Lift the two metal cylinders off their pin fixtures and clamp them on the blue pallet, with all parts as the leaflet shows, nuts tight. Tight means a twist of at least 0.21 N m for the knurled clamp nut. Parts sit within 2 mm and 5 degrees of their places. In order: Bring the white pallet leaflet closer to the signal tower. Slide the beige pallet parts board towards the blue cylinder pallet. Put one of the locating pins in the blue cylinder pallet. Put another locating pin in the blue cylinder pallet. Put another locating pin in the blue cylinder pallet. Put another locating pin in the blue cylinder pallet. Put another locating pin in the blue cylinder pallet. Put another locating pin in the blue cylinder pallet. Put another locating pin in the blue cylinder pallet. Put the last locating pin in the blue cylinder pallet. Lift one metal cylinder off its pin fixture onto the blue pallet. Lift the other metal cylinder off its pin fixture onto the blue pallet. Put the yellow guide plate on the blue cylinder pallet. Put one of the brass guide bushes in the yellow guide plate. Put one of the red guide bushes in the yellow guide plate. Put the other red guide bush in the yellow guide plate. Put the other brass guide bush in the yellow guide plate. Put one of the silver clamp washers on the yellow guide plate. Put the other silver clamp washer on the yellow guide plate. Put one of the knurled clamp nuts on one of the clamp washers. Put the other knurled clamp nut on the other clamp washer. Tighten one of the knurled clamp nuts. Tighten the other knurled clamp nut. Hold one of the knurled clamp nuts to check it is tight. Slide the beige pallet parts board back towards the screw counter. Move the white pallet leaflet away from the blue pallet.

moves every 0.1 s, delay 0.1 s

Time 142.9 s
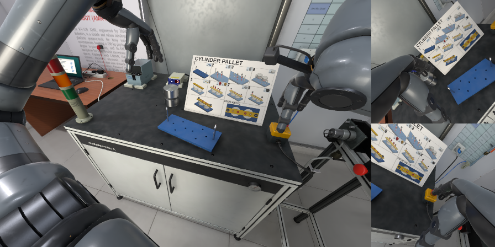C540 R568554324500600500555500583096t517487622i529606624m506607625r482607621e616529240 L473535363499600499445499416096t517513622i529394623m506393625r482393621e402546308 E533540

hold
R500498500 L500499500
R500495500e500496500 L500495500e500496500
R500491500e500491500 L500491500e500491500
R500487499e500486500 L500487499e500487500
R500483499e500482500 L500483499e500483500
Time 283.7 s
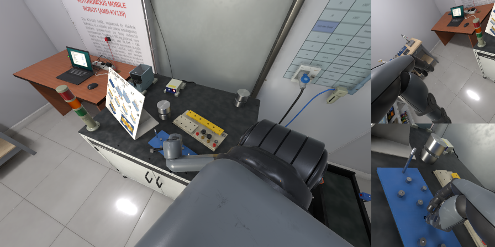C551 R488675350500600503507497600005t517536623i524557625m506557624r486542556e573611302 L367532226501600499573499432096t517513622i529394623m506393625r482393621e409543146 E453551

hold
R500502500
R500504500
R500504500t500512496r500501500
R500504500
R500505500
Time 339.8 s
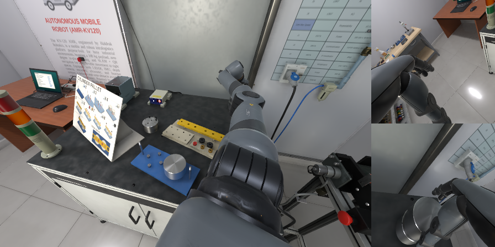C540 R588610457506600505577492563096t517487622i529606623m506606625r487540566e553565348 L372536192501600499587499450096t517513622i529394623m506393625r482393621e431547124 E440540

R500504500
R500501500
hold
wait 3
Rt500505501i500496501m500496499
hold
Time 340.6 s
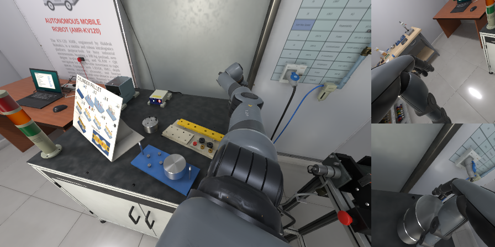C540 R588612457506600505577492563096t517487622i529606623m506606625r487540566e552567348 L372536192501600499587499450096t517513622i529394623m506393625r482393621e431547124 E440540

Rt500506502i500496501m500496500
Rt500506501i499494500m500494500
Rt500500501m500494500
Ri500495500m500495500
Rt500498500i500499500m500499500
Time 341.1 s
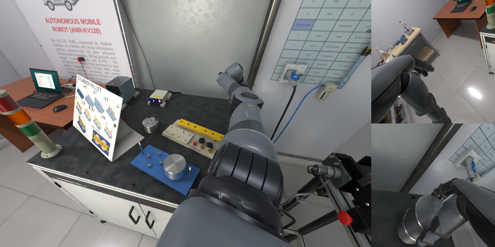C540 R588612457506600505577492563087t517494624i528598625m506599624r487540566e553567348 L372536192501600499587499450096t517513622i529394623m506393625r482393621e431547124 E440540

Rt500512502i500495501m500495500r500500499
Rt501524503i499490502m500489501r500500497
Rt501531502i499485502m500485500
Rm500485500r500500497
Rt501527501i499485501m500485499r500500497
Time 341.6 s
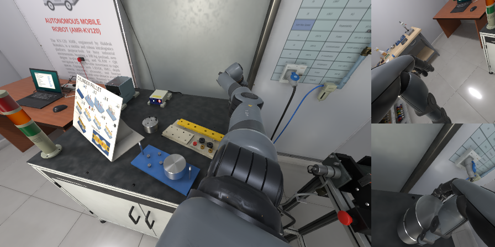C540 R588612457506600505577492563082t517498625i528596625m506597625r487540564e553567348 L372536192501600499587499450096t517513622i529394623m506393625r482393621e431547124 E440540

Ri499485501
Rr500500497
hold
R500497499i499486501r500501497
R500492499
R500485500
R500475499r500501499
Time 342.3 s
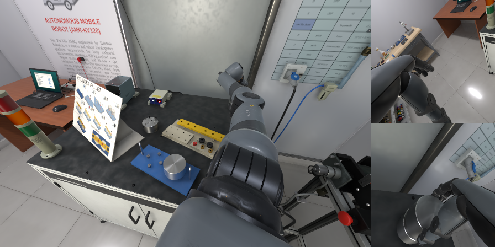C540 R588612457506600505577492563081t517498625i528595625m506596625r487541558e553566347 L372536192501600499587499450096t517513622i529394623m506393625r482393621e431547124 E440540

R500466498
R500457498
R499457499i499486501r500501499
R499465499
R500479499
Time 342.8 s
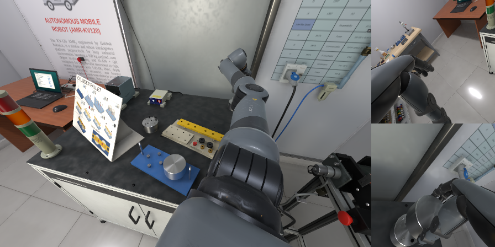C540 R588596457506600505577492563081t516498625i528595625m506596625r487542557e554560348 L372536192501600499587499450096t517513622i529394623m506393625r482393621e431547124 E440540

R500488499
hold
hold
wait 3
R499495498
R499495497
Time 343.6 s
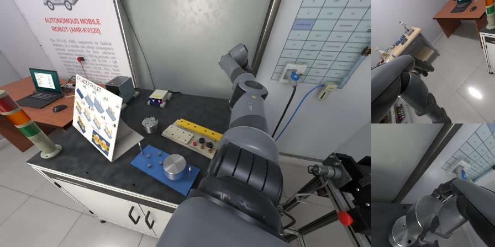C540 R588591457506600505577492563081t516498625i528595625m506596625r486543557e552557349 L372536192501600499587499450096t517513622i529394623m506393625r482393621e431547124 E440540

hold
hold
hold
hold
R499492499e499494500 L499497498e500497500
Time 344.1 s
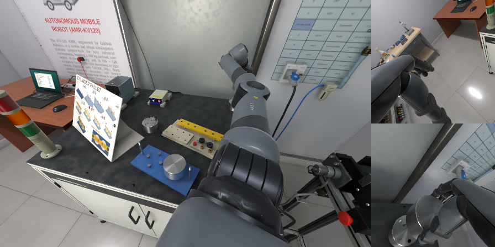C540 R588591457506600505577492563081t516498625i528595625m506596625r486543557e554557348 L372536192501600499587499450096t517513622i529394623m506393625r482393621e431547124 E440540

R500486499e499488500 L500491498e500491500
R500479498e499483500 L500485498e500484500
R500474498e499479500 L500479498e500478500
R500471498e499476501 L499475498e500475501
R500474498e499479500 L499479498e500479501
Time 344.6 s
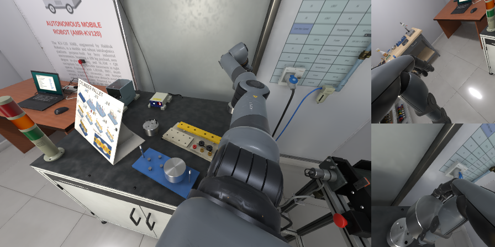C540 R588590457506600505577492563081t516498625i528595625m506596625r486543557e553558348 L372534192501600499587499450096t517513622i529394623m506393625r482393621e431547124 E440540

R499480498e500484500 L499485498e500485500
R499482498e500485500 L499486498e499486500
R499479498e500481500 L499483498e500482500
R500476498e499479500 L500480497e500480500
R500474498e499477500 L500479497e500479500
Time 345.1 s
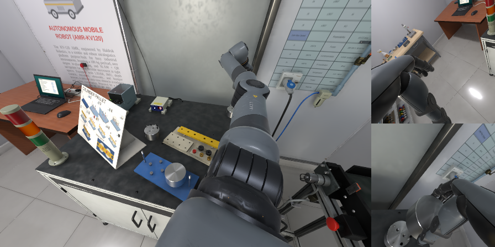C540 R588589457506600505577492563081t516498625i528595625m506596625r486543557e553557348 L372534192501600499587499450096t517513622i529394623m506393625r482393621e431547124 E440540

R499474498e500476500 L500478498e500478500
R499474498e500477500 L499480498e500478500
R500474498e500477500 L499479498e500478500
R500475498e500477500 L499479498e500479500
R499478498e501479500 L500482498e500482500
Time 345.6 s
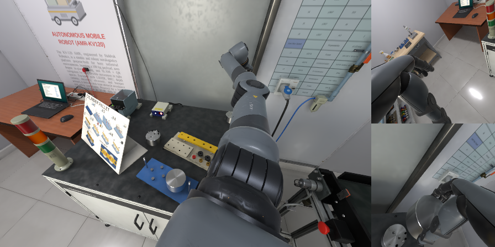C540 R588590457506600505577493563081t516498625i528595625m506596625r486543557e553558348 L372534192501600499587499450096t517513622i529394623m506393625r482393621e431547124 E440540

R499485498e502484499 L500489498e500488499
hold
L499500498
hold
hold
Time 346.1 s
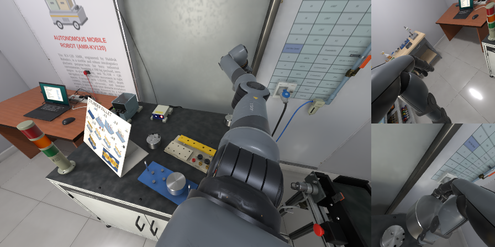C540 R588592457506600505577492563081t516498625i528595625m506596625r486543557e554558348 L372537192501600499587499450096t517513622i529394623m506393625r482393621e431548124 E440540

hold
R492494493500499500500
R484493488e526505488
R474496481500498500500e531512482
R466502476500496500500e531518480
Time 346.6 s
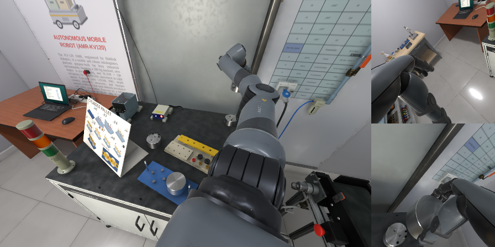C540 R585591455506600505576492564081t516498625i528595625m506596625r486543557e559558345 L372536192501600499587499450096t517513622i529394623m506393625r482393621e431547123 E440540

R461506473501496500500e527520480
R457511471500496501500e521520481
R455512471500495501500e515519485
R454513471499495501500e510517488
R455513471499495501500e507514490
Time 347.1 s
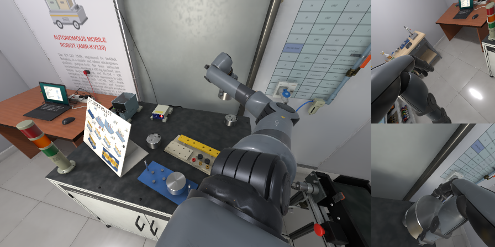C540 R561597440506600507570491571081t516498625i528595625m506596625r486543557e573569335 L372536192501600499587499450096t517513622i529394623m506393625r482393621e431547124 E440540

R454514471499495500500e504511493
R454514471499495500500e504506494
R454514471499495501500e503503496
R455514470499495501500e500503499
R455514470499495501500e498505500
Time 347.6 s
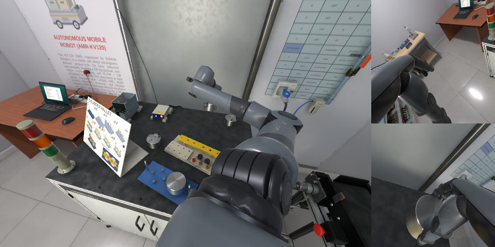C540 R540606427505600507564492576081t516498625i528595625m506596625r486543557e576574331 L372536192501600499587499450096t517513622i529394623m506393625r482393621e431547124 E440540

R457514469500495501500e497506501
R458514467500495500500e496507501
R461514464499495500500e496506501
R462513462499495501500e496505501
R465514460499495501500e496506501
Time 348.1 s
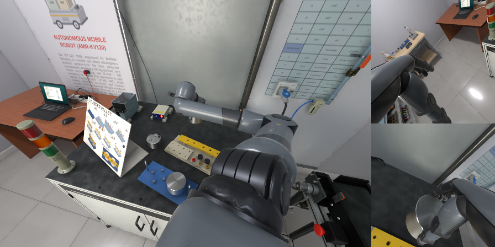C540 R515616408505600507556492582081t516498625i528595625m506596625r486543557e574577332 L372536192501600499587499450096t517513622i529394623m506393625r482393621e431547124 E440540

R467513458500495501500e495506502
R469513457500495500500e495506502
R470513457499496500500e493508503
R470514457499495501500e489507505
R470514456499495501500e488508506
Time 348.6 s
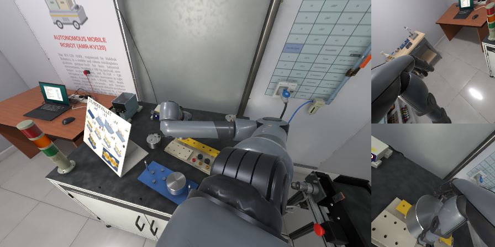C540 R498625386504600507549492587081t516498625i528595625m506596625r486543557e572580333 L372536192501600499587499450096t517513622i529394623m506393625r482393621e431547124 E440540

R471513456500495500500e484510507
R471513456500495500500e481514507
R470514456499495500500e478518506
R470514456499495501500e475521504
R471514457499495501500e473521503
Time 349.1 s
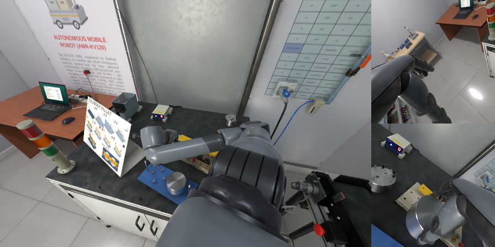C540 R482634364504600508541491591081t516498625i528595625m506596625r486543557e562587336 L372536192501600499587499450096t517513622i529394623m506393625r482393621e431547124 E440540

R471516457499495500500t502526501i499486501e469507512
R476515465499496500500e469494517
R483513474499497500500e475492515
R490513483e484498507
R495510491e492503501
